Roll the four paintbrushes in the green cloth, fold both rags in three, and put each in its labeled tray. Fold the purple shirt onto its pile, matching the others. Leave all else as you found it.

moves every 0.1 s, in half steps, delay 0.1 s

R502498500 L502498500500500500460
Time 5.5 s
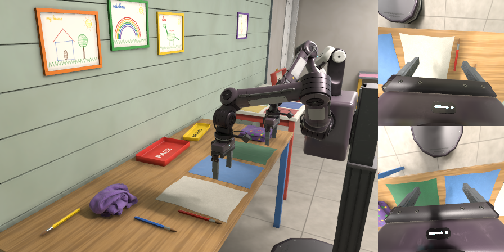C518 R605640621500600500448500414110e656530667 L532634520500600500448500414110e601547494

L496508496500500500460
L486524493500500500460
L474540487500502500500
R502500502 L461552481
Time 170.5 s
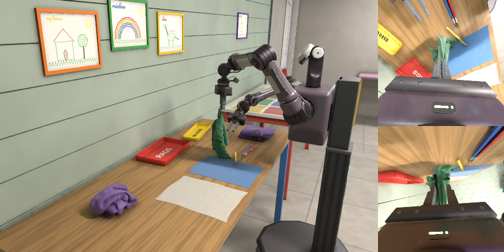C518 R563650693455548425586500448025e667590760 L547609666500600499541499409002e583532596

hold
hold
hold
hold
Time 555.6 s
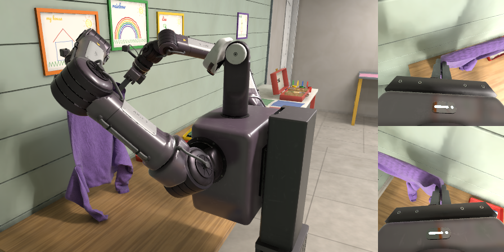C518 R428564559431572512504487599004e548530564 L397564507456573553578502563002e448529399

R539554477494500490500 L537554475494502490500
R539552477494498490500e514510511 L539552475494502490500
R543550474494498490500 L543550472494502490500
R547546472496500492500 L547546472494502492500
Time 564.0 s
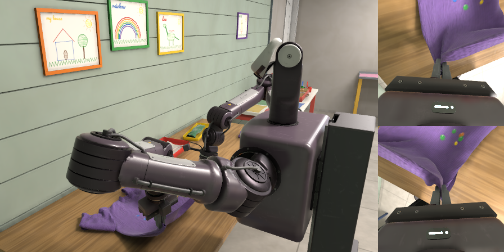C518 R510651510476596482496517598004e582559565 L478651458503596527577481560002e461557372

R547544472494500492500 L545544470496502492500e490540502
R547544472494500494500e502540508 L545544472496500492500e490544500
R541540474496498494500e500540508 L541540474496500494500e490536502
R537536477496498494500 L537536477496502494500e492534504
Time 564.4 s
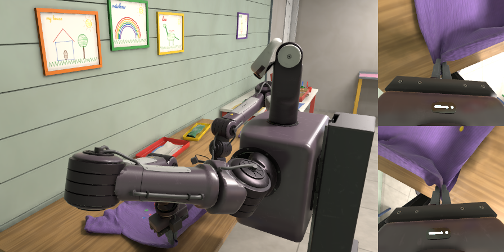C518 R520661504482596479497521598004e582568567 L488661452509597523577479560002e459565371

R531528481496500494500 L529528481e494534496
R522520487 L521520485498500496500e496524494
R512510492 L514510491e498512500
hold
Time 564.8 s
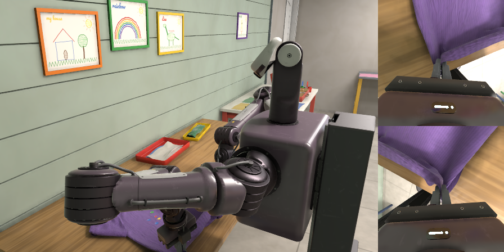C518 R526668500485596477497523597004e582572567 L494667448512597521576477560002e457571371

hold
R502498500
L500500498
hold
hold
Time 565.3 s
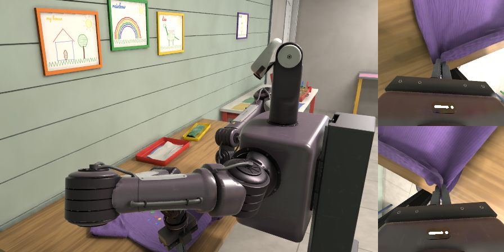C518 R526668500485596476497523597004e582573567 L495668448512597520576477561002e457572372

hold
R504500498500500498526 L504500498500500500527
R504502498 L504504498
R504504498 L504506498
L504504498502500500500
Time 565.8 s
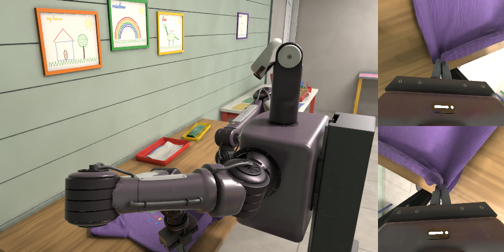C518 R527669500486596477497523597010e581573567 L495669447513597520576478561002e457572372

R504500498
hold
hold
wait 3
R502482504504506496514 L496480496496494502514
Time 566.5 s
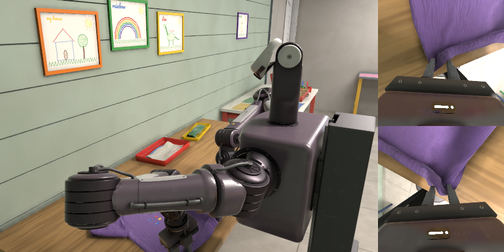C518 R527669499486596476497523597030e582573567 L495669447513597521576477560029e457573371

R502462510508514492500 L492462492492488502500
R500454512510518492500 L492456492490486502500
R500456510508518492500 L490456492490484502500
R498460512508518490500 L488458496490484502500
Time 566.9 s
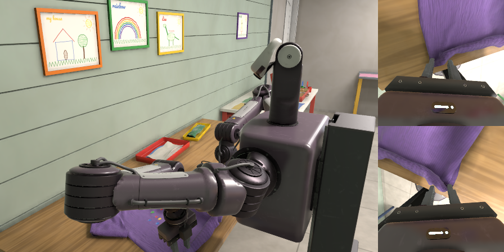C518 R527662501489598482507519598039e580569567 L494663446510598517572481567041e458569372

R495462514508518490500 L486462503492484502500
R485468515506524494500 L482468509494480502500e503472520
R477474515504528496500 L479474515494476502500
R473478517504530498500 L475478521496472502500
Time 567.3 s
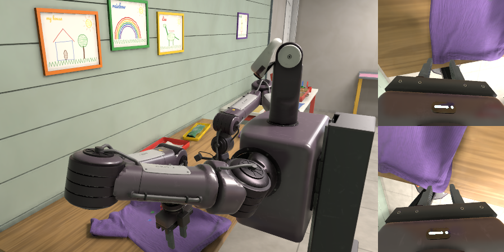C518 R525654504493599488523513596044e577564565 L490655447506599513562486577043e458563374

R469480519504532498500 L471482523498472502500
R467482519504532498500e480484493 L469482523496472500500
R467484519502530498500e480484491 L471482525496472500500
R467484519502530498500 L471482525498472502500
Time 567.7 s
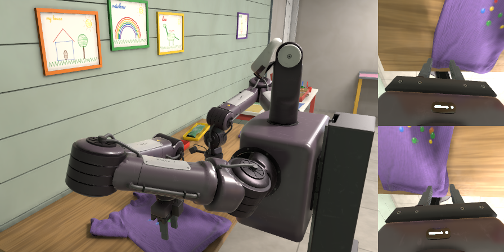C518 R518650509492599493546510588044e573560564 L484650452503599510544489589043e458560378

R467482519504532498500 L471482525498472502500
R469482519504530498500 L473482525496472502500
R469482519504530498500e480478487 L471482523496472502500
R469482519502532498500e479468483 L471482525498472502500e505476528
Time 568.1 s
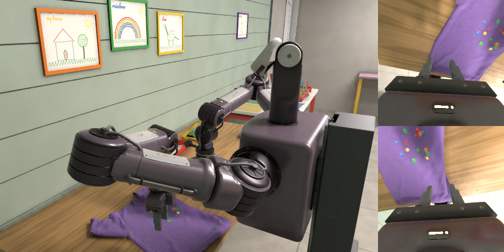C518 R511647513493600496565507576044e569558562 L477647457500600508524492597043e457557384

R467480519502532498500e477476485 L471482523498472502500e509466532
R469482519504530498500e476486487 L471480523496472502500e507474532
R469484519504530498500e475482483 L473482525496472502500e503486532
R467484519502530498500e475474479 L471484525498472502500e505482534
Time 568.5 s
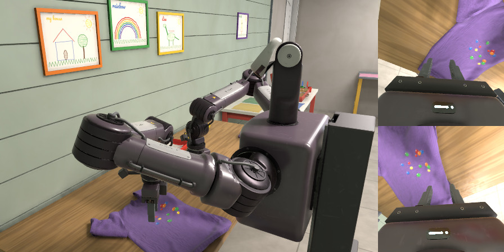C518 R503643518495600500581505558044e564553559 L470643463497600505503495600043e459552390

R465484519502530500500e473480481 L469486527498472502500e509474536
R463488519502532502500e476494487 L469488529500472502500e507484534
R463494521500532502500 L467492531502472502500e501500528
R461496523500530502500 L465496533502472500500e499504528
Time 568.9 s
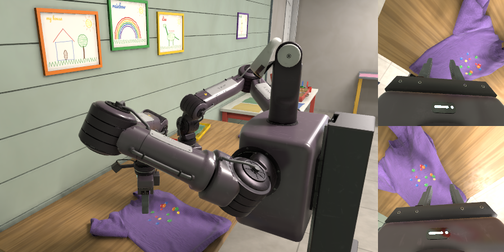C518 R495640522495600502593503537044e560549555 L463640469495600503481496598043e460548396

R457498524500530502500 L465498533502472500500
R457498522500530504500 L465498533504472500500
R457496522500532504500 L465496535504472502500
R457496522498532504500 L465496535504472502500
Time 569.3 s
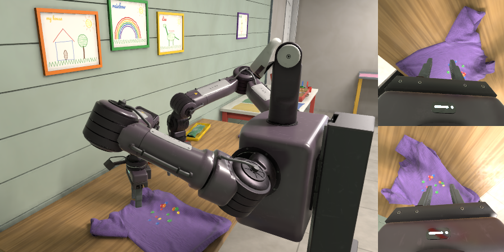C518 R485639527495600503599505514044e555550553 L455639477495600504460494592043e460549402

R457498524498530504500 L465496535504472500500
R457498524500530502500 L463496535502472500500
R457496522500530502500 L465498533502472502500
R459498522500530504500 L465498533504472502500
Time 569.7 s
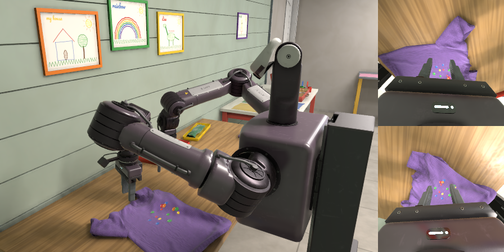C518 R475639533494600503599507490044e549552551 L446639485494600505442493581043e460551410

R459498522500532504500 L465496533504472502500
R457496522498532504500e465508477 L465496533502472500500
R457496524498530504500 L463498535504472500500
R457496524500530504500 L465498535504472502500
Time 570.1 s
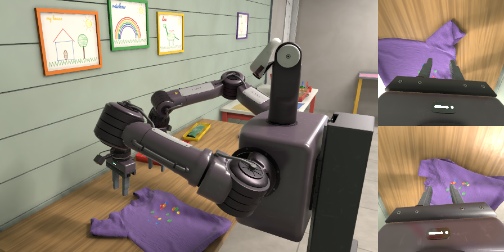C518 R465639538493600504594508466044e542554547 L438638493492600505426491566043e461554418

R463498519500528502500 L467496531502474502500
R478498511500518502500 L481496519502484500500
R494498504
hold
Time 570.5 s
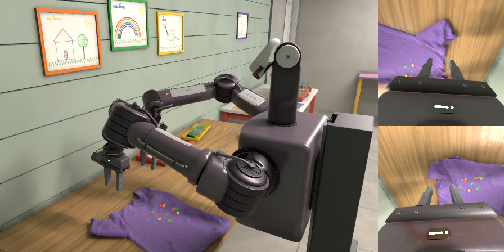C518 R457639542492600505586510449044e536556543 L431638499492600505415490552043e463556426

L504498498500500502500
hold
L502500498 B500499500
B504491500
